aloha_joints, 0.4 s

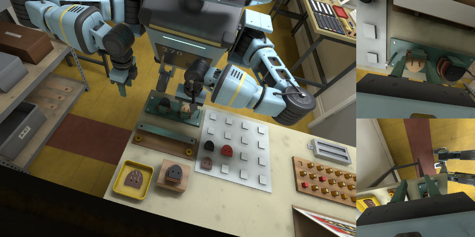R joints 135 46 -90 132 -78 91 -4, 374 -167 110, 0 0 -100, -100 0 0, 46. L joints 125 28 -92 132 91 -89 103, 343 82 46, 0 2 -100, -1 -100 -2, 48. Torso joints 327. Base. Camera 794 61 650, -55 0 -84, -23 96 15
[2.184, 0.494, -1.614, 2.300, 1.592, -1.545, 1.798, 0.43, 2.350, 0.805, -1.567, 2.304, -1.354, 1.591, -0.072, 0.41, 0.327, 0.000, 0.000, 0.000]

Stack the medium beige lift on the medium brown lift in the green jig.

[2.186, 0.495, -1.612, 2.301, 1.594, -1.546, 1.798, 0.53, 2.351, 0.805, -1.567, 2.304, -1.354, 1.592, -0.072, 0.41, 0.327, 0.000, 0.000, 0.000]
